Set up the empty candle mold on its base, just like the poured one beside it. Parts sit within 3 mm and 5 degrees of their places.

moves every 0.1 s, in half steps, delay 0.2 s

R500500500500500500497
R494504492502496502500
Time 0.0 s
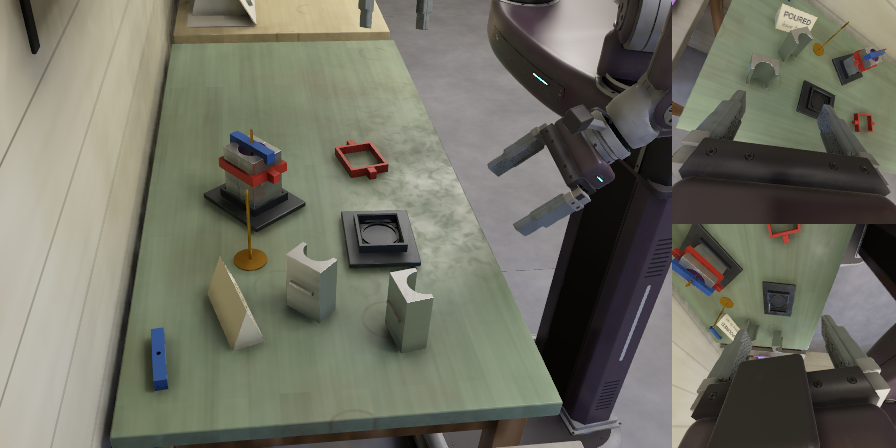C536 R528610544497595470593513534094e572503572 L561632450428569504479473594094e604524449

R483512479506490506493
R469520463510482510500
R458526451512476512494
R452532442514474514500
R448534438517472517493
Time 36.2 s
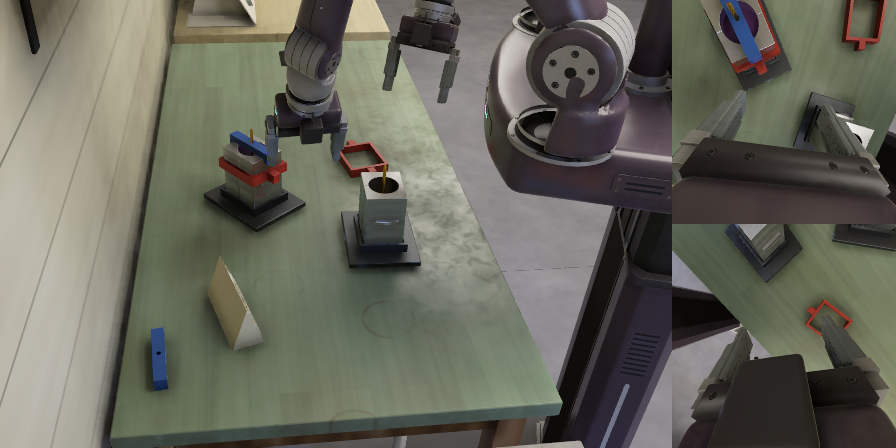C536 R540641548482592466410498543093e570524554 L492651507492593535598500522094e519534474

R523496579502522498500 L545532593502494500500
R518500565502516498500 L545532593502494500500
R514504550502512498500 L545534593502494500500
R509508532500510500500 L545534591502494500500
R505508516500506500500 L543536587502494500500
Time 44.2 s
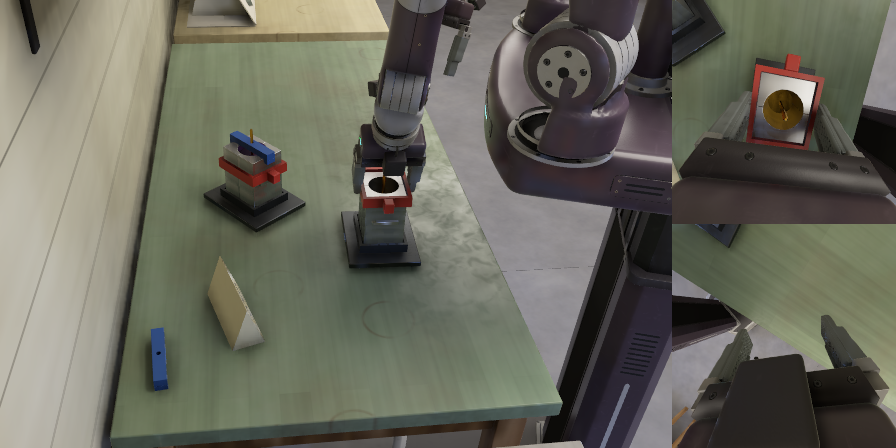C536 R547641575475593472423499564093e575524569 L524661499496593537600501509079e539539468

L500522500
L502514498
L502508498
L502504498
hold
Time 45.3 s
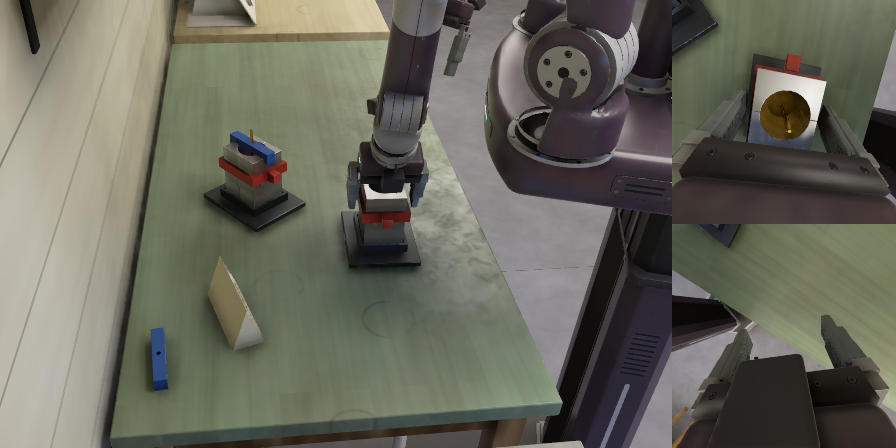C536 R547641575475593472423499564093e575524569 L524667499496593537600501509094e538547469

L500464498
L494442494
L484424487
L467424471500498498493
L448436452500498498500
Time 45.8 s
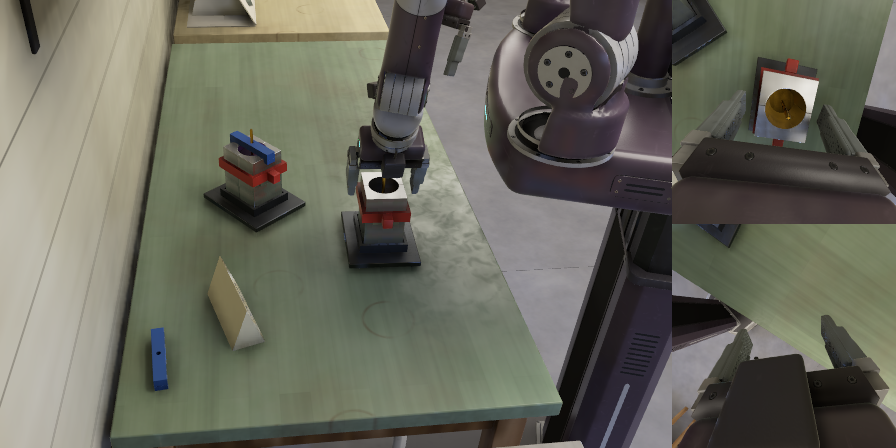C536 R547641575475593472423499564093e575524569 L523658498495593537600501509094e539540468

L432456438500496498493
L424474428500496500500
L419488425500496500494
L419496425500496500500
L417504425498494500493
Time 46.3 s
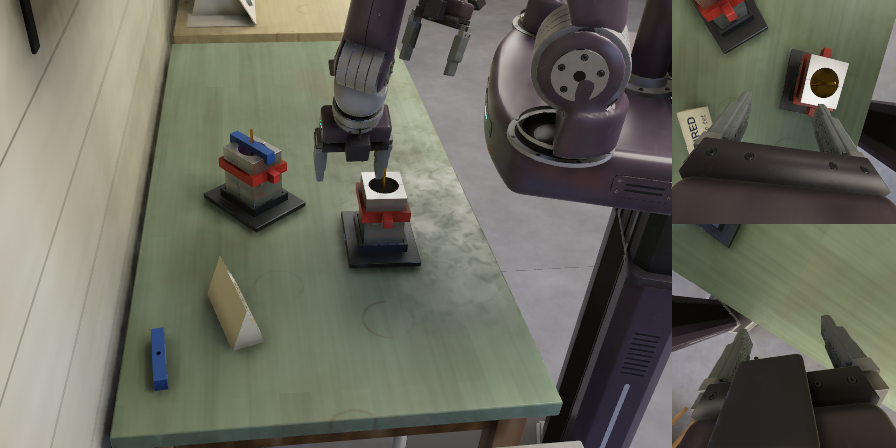C536 R547641575475593472423499564093e575524569 L506645483495593537599501512073e531526457

L417512425498494500500
L417516423500496500493
L419520423500496502500
L421526425498494502496
L419528425
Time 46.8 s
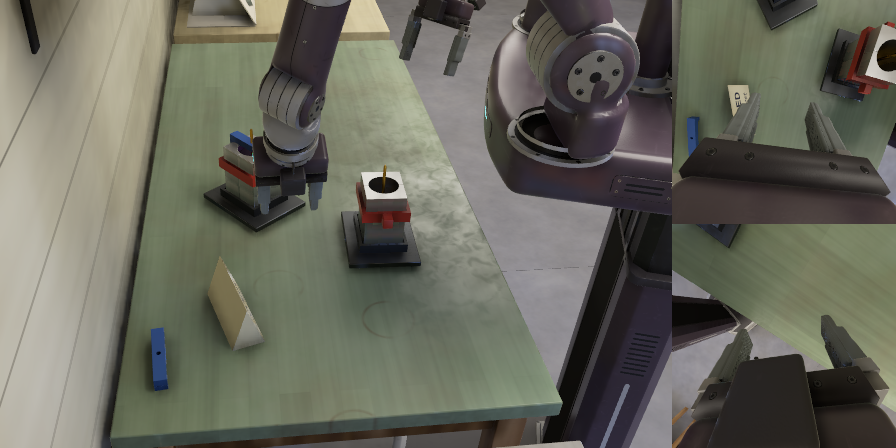C536 R547641575475593472423499564093e575524569 L485647462494593538599500516060e516529443

L420532427500494500500
L422536427500494500500
L424542428498494502500
L426546428
L430550432500496502500
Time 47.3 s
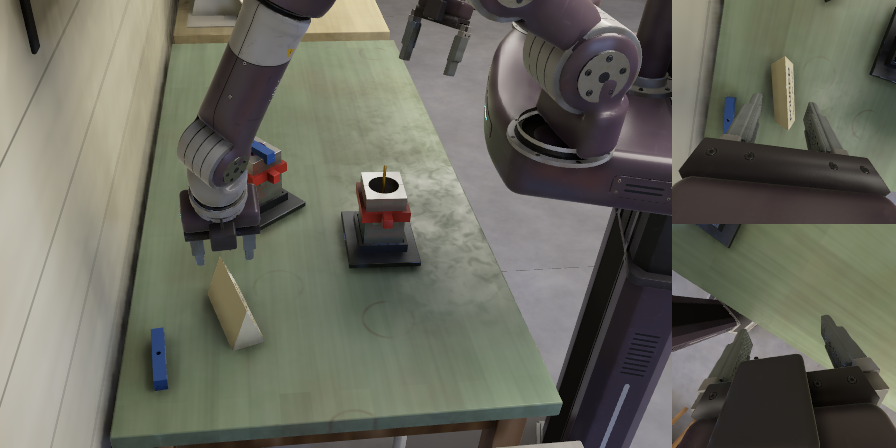C536 R547641575475593472423499564093e575524569 L463655443493593537598499520056e506543431

L434554438500494502500
L444554448
L461552461
L475546475
L488536486
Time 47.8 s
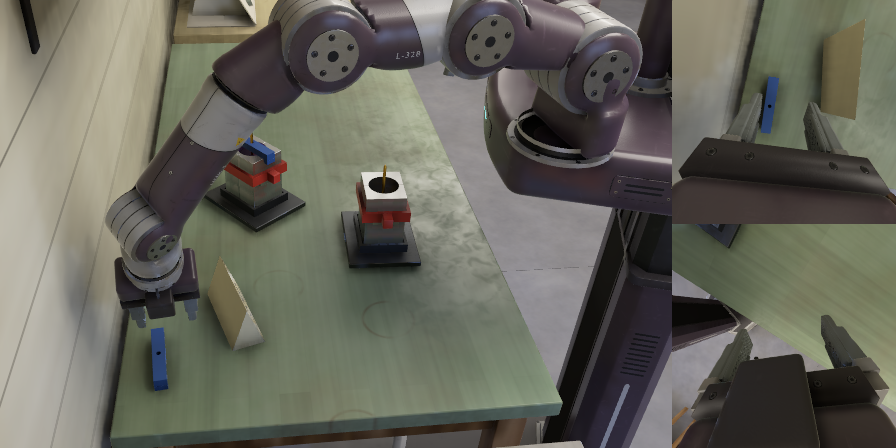C536 R547641575475593472423499564093e575524569 L446669427492593537597499523056e499566421

L496522494
L500510498
hold
hold
hold
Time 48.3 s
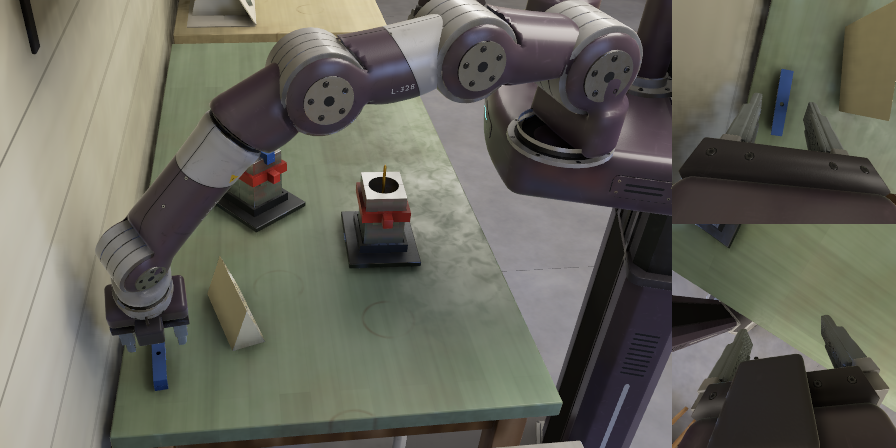C536 R547641575475593472423499564093e575524569 L444676424491593536597500523056e498577419

L500512500500500500494
L498526502500500500482
L498532504
L498530506
L500522506
L500514504
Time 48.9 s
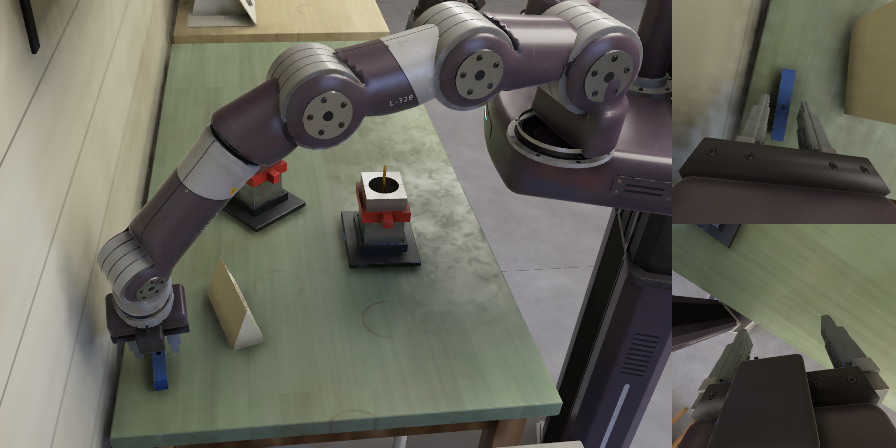C536 R547641575475593472423499564093e575524569 L443680424492593536597500523038e498582420

L500506502
hold
hold
L502500500500500502475
hold
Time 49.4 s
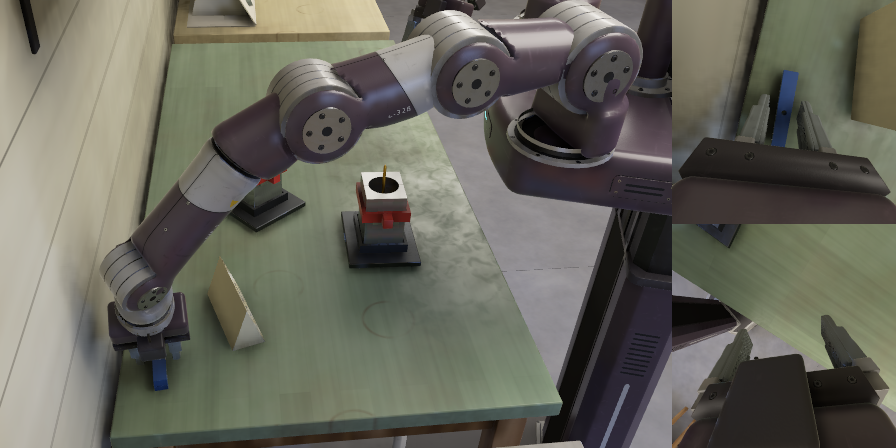C536 R547641575475593472423499564093e575524569 L443684425491593536597500523038e498586420

hold
L500498500
L500496500
L500490500
L502482500
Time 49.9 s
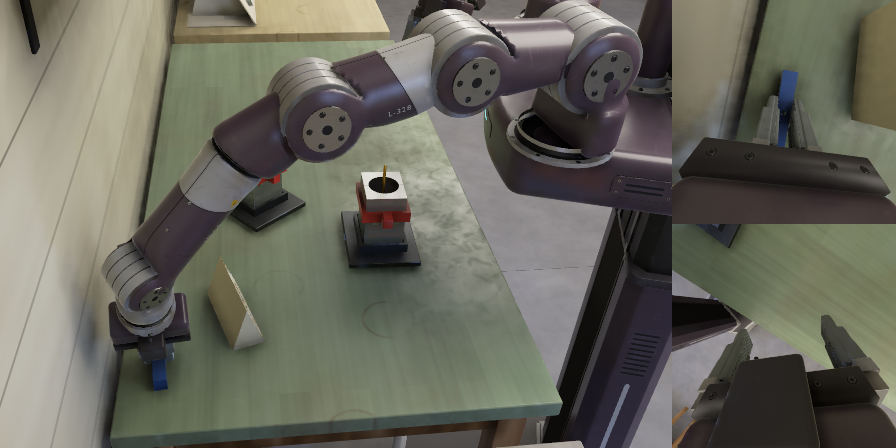C536 R547641575475593472423499564093e575524569 L443684425491593536597500523018e498585420

L502472500
L502466500
L502468500500500498500
L502474500
L502484500
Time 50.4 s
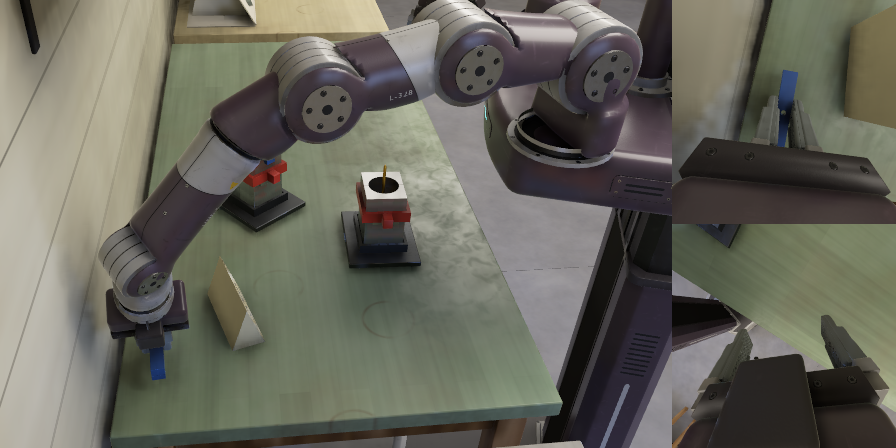C536 R547641575475593472423499564093e575524569 L443678425490593536597501524018e497580420

hold
hold
hold
L508478506
L517458515500502500500
L537446533
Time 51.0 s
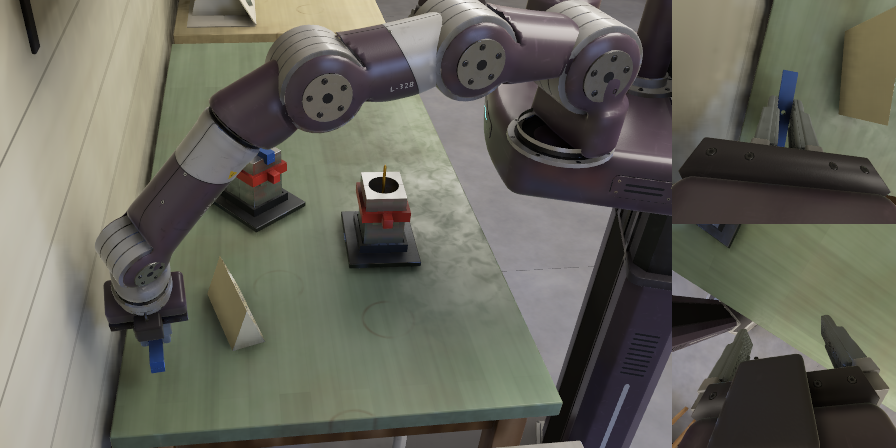C536 R547641575475593472423499564093e575524569 L443675425491593536597500524018e498577420

L556444550500504500500
L568446562
L574452566502504498500
L576460568502506496500
L578464569
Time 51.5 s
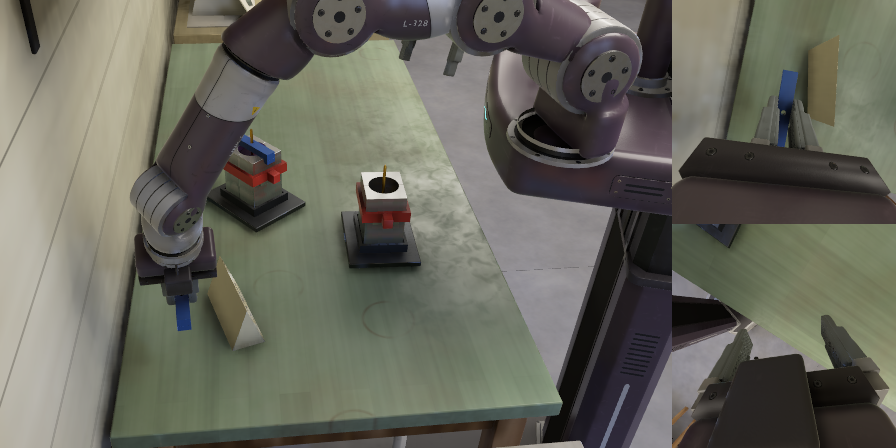C536 R547641575475593472423499564093e575524569 L454663435490593536598502522018e501555426

L580468571500506498500
L580470571
L580472571502504498500
L580476571502504498500
L580478571500506498500
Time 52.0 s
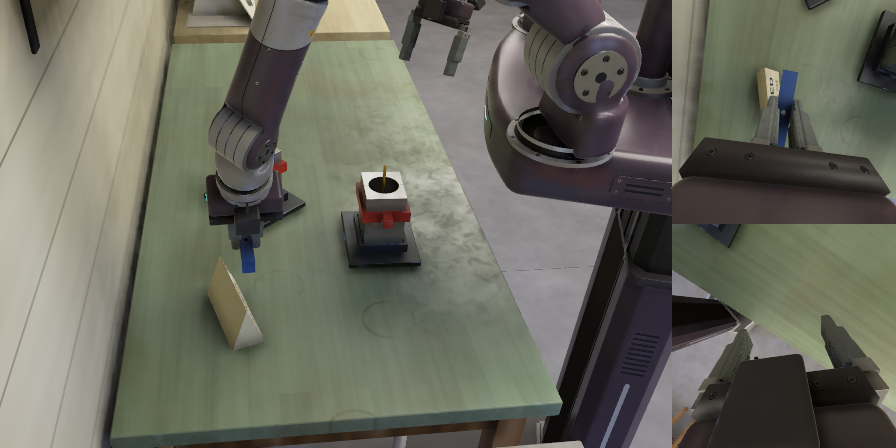C536 R547641575475593472423499564093e575524569 L474653454492593536598501518018e509538437

L580478571
L582480571502504500500
L580482571502506500500
L580484571
L580486571502504498500
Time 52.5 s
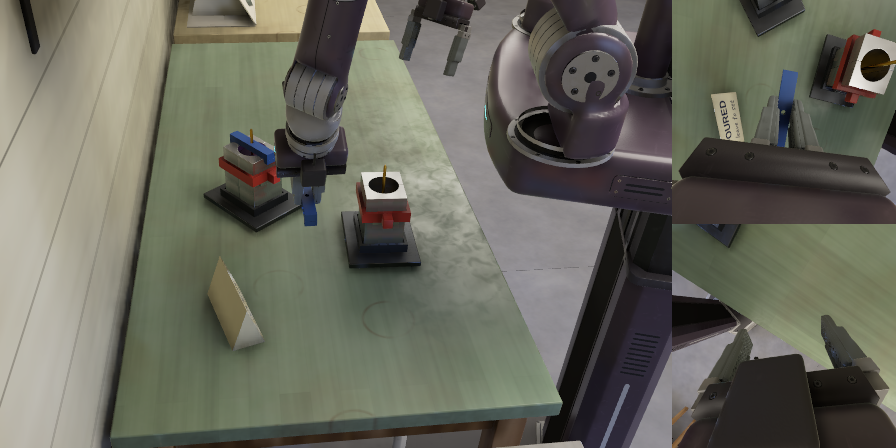C536 R547641575475593472423499564093e575524569 L495647473493593536599501515018e521529450

L578488567502504498500
L572492562502506498500
L560496552
L549500542
L535504531500502500500
